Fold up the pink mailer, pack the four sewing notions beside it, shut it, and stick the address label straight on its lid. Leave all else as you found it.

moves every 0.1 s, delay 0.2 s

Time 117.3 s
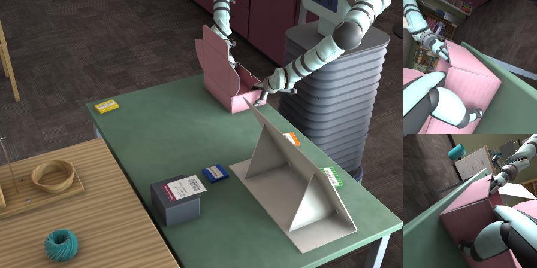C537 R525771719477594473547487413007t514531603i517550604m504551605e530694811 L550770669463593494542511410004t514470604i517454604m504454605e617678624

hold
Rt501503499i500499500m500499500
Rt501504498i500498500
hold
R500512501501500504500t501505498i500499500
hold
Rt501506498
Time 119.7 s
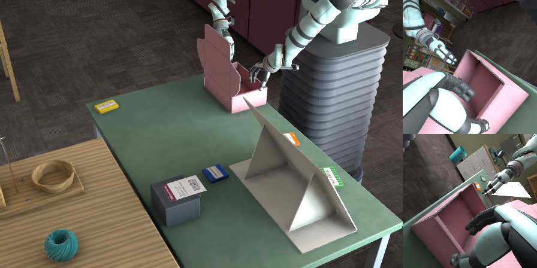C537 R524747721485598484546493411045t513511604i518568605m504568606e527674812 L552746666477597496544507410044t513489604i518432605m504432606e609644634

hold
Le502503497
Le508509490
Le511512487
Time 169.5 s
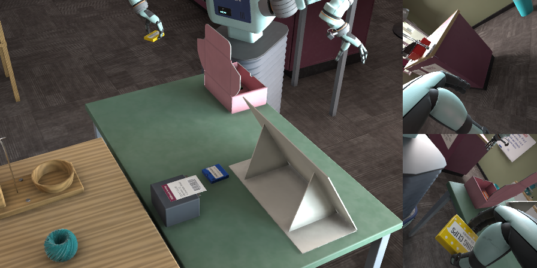C537 R450740759500600500582500443044t513511604i518568605m503568605e418695841 L643735686500600501402500521081t513510603i518412604m503411606e658677754

B494551417
B494550419
B493549420
B493548422
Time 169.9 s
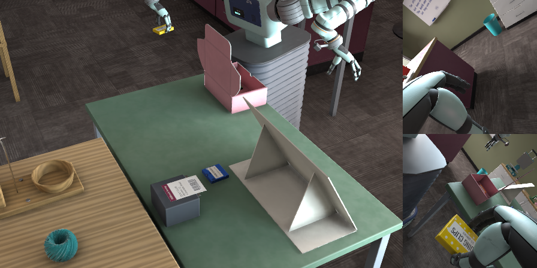C537 R461740777500600500563500422044t513511604i518568605m503568605e458695867 L625735653500600501412500548081t513510603i518411604m503411606e658677709

B494546425
B494544429
B494541432
B495539436
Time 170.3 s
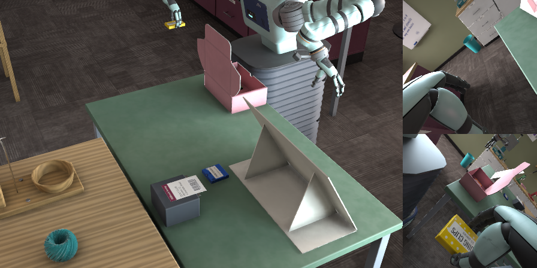C537 R472739788500600500545500411044t513511604i518568605m503568605e483695876 L607735632500600501424499565081t513510603i518411604m503411606e652677685

B495536442
B495532448
B495528453
B496525459
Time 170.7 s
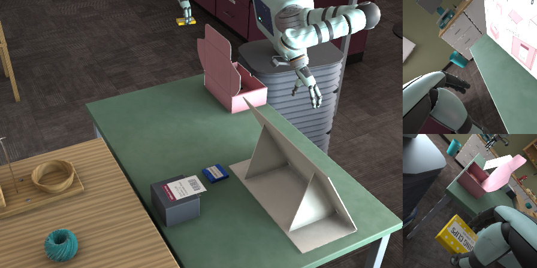C537 R484740796500600500527500404044t513511604i518568605m503568605e513695880 L585735617500600501439499579081t513510603i518412604m503411606e640677660

B496521466
B497517472
B498512479
B499508487
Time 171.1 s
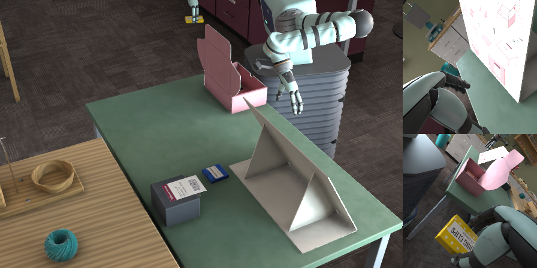C537 R494740800500600500513500401044t513511604i518568605m503568605e535695880 L569735609500600501450499587081t513510603i518411604m503411606e629677642

B499504495
hold
hold
hold
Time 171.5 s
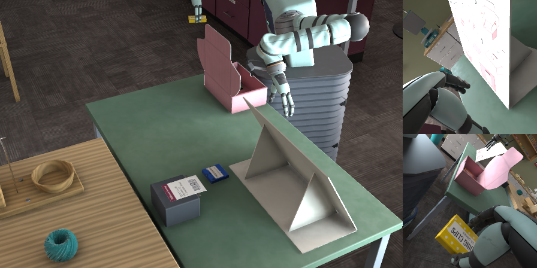C537 R496740801500600500510500400044t513511604i518568605m503568605e539695879 L565735607500600501453500588081t513510603i518412604m503411606e627677640

hold
hold
L481505508i500499500
L460510516500499500500
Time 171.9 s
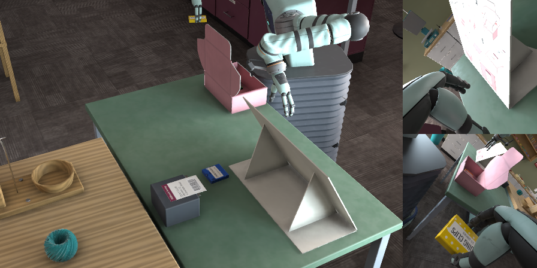C537 R496740801500600500510500400044t513511604i518568605m503568605e539695879 L565735607500600501453500588081t513510603i518412604m503411606e627677640

L451512517
L451513515500499500500e446509474
L453514509500498501500
L455514499
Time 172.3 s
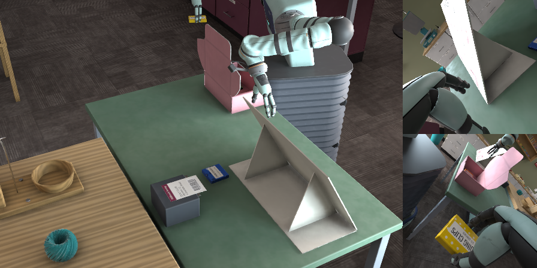C537 R496740801500600500510500400044t513511604i518568605m503568605e538695879 L548740613501600501452500588081t513510603i518410604m503411606e612677631

L460514483500499501500
L467514468499499501500
L477513458499499501500
L484511453
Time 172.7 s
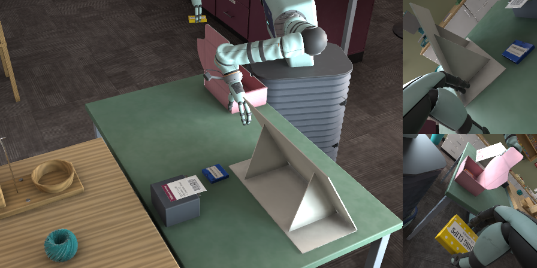C537 R496740801500600500510500400044t513511604i518568605m503568605e539695879 L529747609501600501449500586081t513510603i518411604m503411606e590682624

L488510450499500501500
L490509448499499501500
L491509448
L492507452498500501500
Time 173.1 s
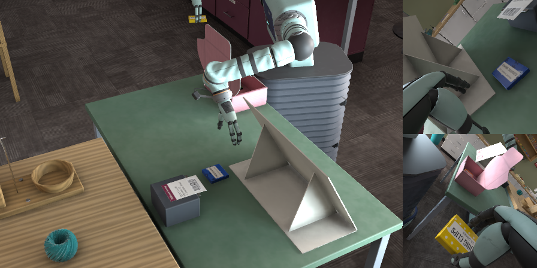C537 R496740801500600500510500400044t513511604i518568605m503568605e539695879 L520753586501600502448499585081t513510603i518411604m503411606e577687622

L496503470e484507501
Le494500501
hold
L503497500
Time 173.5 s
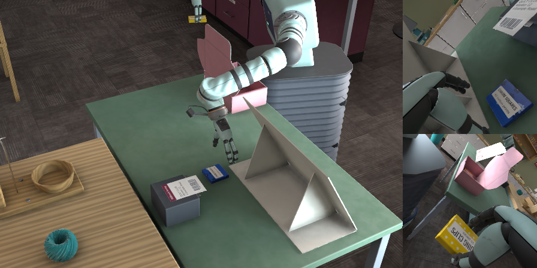C537 R496740801500600500510500400044t513511604i518568605m503568605e539695879 L517756573501600501448499585081t513510603i518411604m503411606e571691623

L500500498
L492509492500501500500
L485520486500502500500
L484526485500503500500
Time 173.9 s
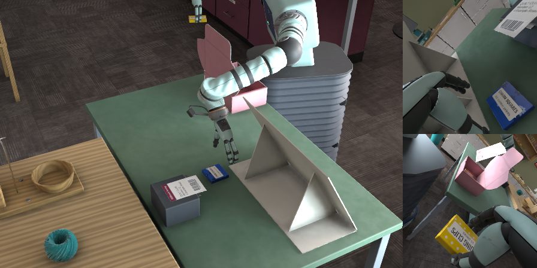C537 R496740801500600500510500400044t513511604i518568605m503568605e539694879 L517757572500600500448500585081t513510603i518411604m503411606e571691623

L488528489499503501500
L494523494
L499516499
L501507501
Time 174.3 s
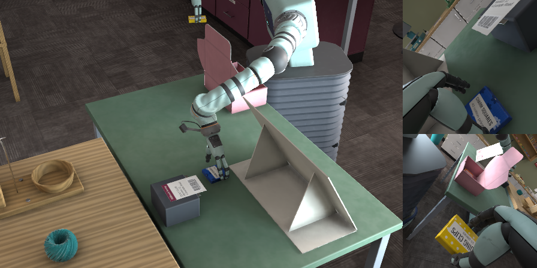C537 R496740801500600500510500400044t513511604i518568605m503568605e539694879 L510770566500600500451500587081t513510603i518411604m503411606e559701624

L501501501
L501499501500500500500
Lt500498501i500503501m500502500
Lt500496501i500505501m500505500
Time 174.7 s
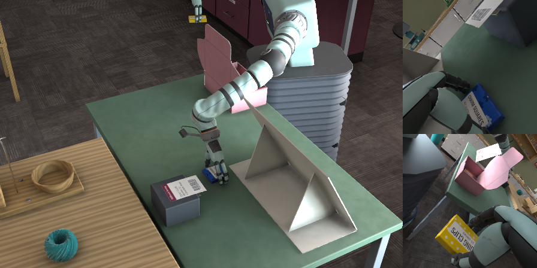C537 R496740801500600500510500400044t513511604i518568605m503568605e539694879 L510772566500600500451500587081t513510603i518411604m503411605e559702624

Lt500496501
Lt500495501i500506500m500505500
Li500505500m500505500
Lt500497500i500505500m500505500
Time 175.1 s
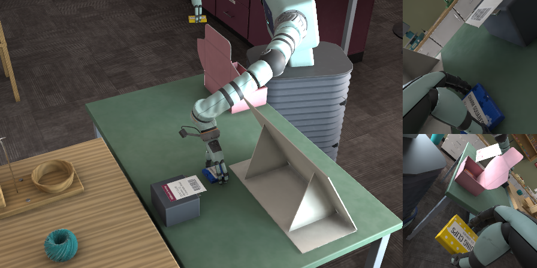C537 R496740801500600500510500400044t513511604i518568605m503568605e539694879 L510773566500600500451500587080t513507604i518416605m503414605e559702624

Lt500497500i500505500m500505500
Li500505500m500505500
Li500505500m500505500
Lt500499499i500505500m500505500
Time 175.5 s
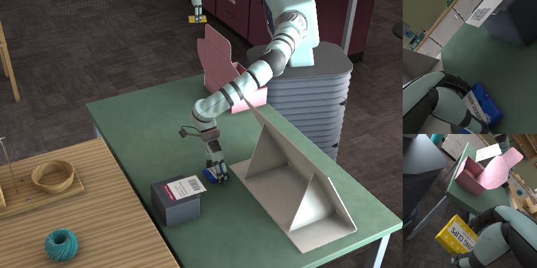C537 R496740801500600500510500400044t513511604i518568605m503568605e539694879 L510773566500600500451500587068t513502605i518424605m503420605e559702624

Lt500502499i500501500m500505500
Li500499500m500505500
Lt500501500m500505500
Lm500505500
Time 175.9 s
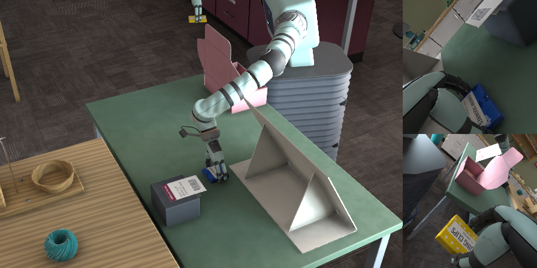C537 R496740801500600500510500400044t513511604i518568605m503568605e539694879 L510773566500600500451500587066t513504604i518426605m503425605e559702624

Lm500505500
Lt500492501i500504500m500501500
Lt501483501i499509500m500503500
Lt501475501i499514500m500505500
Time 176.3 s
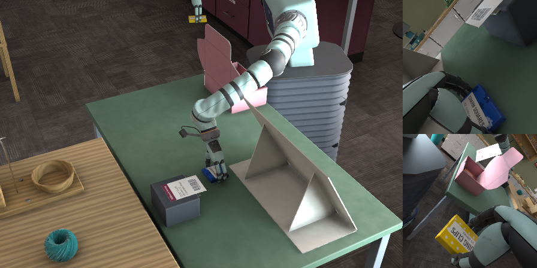C537 R496740801500600500510500400044t513511604i518568605m503568605e539694879 L510773566500600500451500587066t513505604i518425605m503428605e559702624

Lt501476500i499514499m500508499
Lt500476500i500515499m500510499
Lt500477499
hold
hold
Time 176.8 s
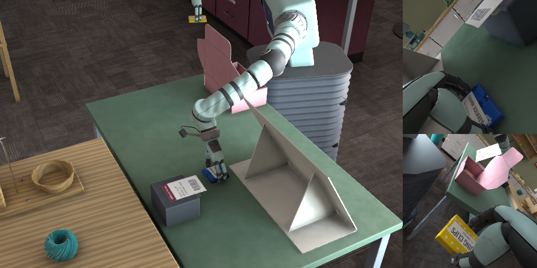C537 R496740801500600500510500400044t513511604i518568605m503568605e539694879 L510772566500600500451500587060t513500605i518428605m503427605e559702624

L501475504500499500500
L500455512500498500500
L498459529500494500500
L497473545500490500500
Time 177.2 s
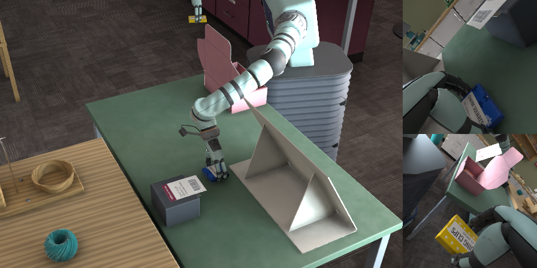C537 R496740801500600500510500400044t513511604i518568605m503568605e539695879 L510769566500600500451500587060t513500605i518428605m503427605e560700624

L496481553500488500500
L498484555501487500500
L507484552501483499500
L518483548501479499500
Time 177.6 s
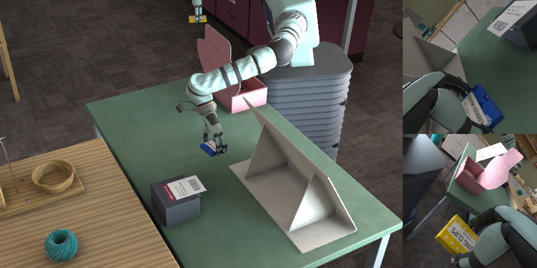C537 R496740801500600500510500400044t513511604i518568605m503568605e539695879 L508755586499600499438500579060t513500605i518428605m503427605e565690624

L528483540501477500500
L534484533501475500500
L536484529501474499500
L537485527502474499500
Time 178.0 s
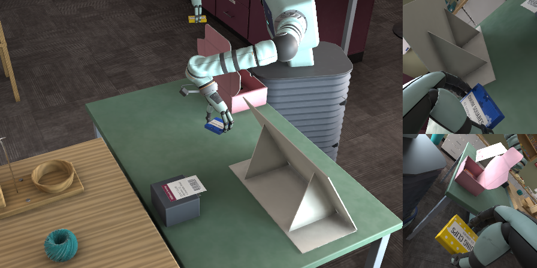C537 R496740801500600500510500400044t513511604i518568605m503568605e539694879 L515749603499600499420500559060t513500605i518428605m503427605e569687624

L536486526502475499500
L536487526501475499500
L536488527501474499500
Ri501487498m499491498 L535489527501474499500
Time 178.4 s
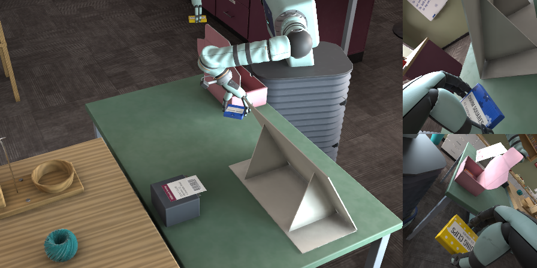C537 R496740801500600500510500400044t513511604i518568605m503568605e539695879 L531743615499600499403499525060t513500605i518428605m503427605e580684623

L534491527501475499500
L533492528501475499500e530504503
L532493528501474499500e531506504
L531494528501474499500e533503507
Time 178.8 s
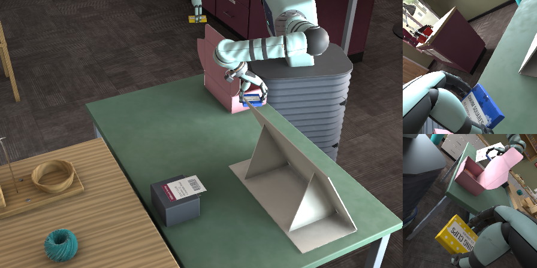C537 R496740801500600500510500400044t513511604i519568605m503568605e539695879 L548738628499600499402499483060t513500605i518428605m503427605e597683625

L532494528501475500500e535503510
L532494528501475500500e538506513
L532493528501474499500e539508516
L529494526501476499500e537509517
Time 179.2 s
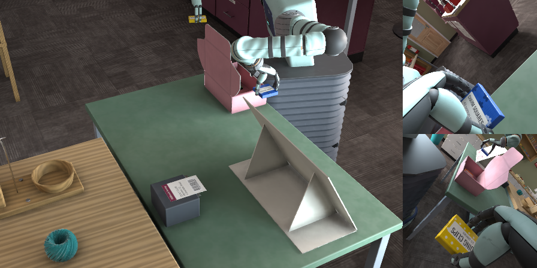C537 R496740801500600500510500400044t513511604i519568605m502568605e539695879 L561736640499600499415499447060t513500605i518428605m503427605e614685629

L518496516501486500500e523504512
L507498506501495500500e507501504
hold
hold
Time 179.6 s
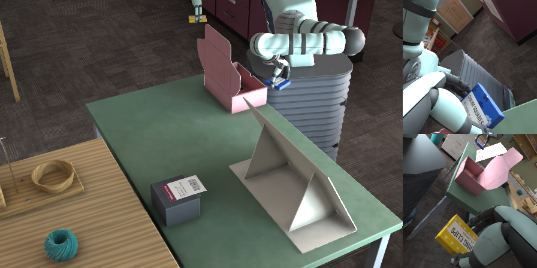C537 R496739801500600500510500400044t513511604i519568605m502568605e539695879 L570735649500600499432499427060t513500605i518428605m503427605e624687634

R501498500 L501498500
R502493501e500499500 L503493500e499481502
R503486501500500501500e501496500 L503487500e498460505
R503479501e501492499 L503480501500500501500e496451505
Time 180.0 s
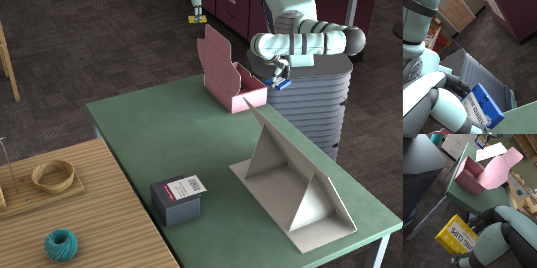C537 R496740801500600500510500400044t513511604i519568605m502568605e538695879 L570735649500600500433500426060t513500605i518428605m503427605e624687634

R502475500e500489498 L502475501e495451504
R501473501e501486498 L501473500e495453503
R501475500e501486498 L501475500e495460502
R501479500e501487497 L500479500e496468499
